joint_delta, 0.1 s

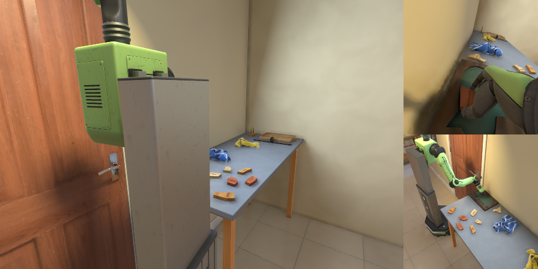R joints -11 43 89 -77 123, 368 -550 928, 31 -11 -94, -31 -95 1, 30, tips 15 15 124, 15 76 125, 6 45 63, -10 43 55. Torso joints 893. Base. Camera -399 405 1420, 45 -86 -23, -89 -46 -2

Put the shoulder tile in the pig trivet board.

R502495489510498485t501521496i502479495r500500500 B500500500
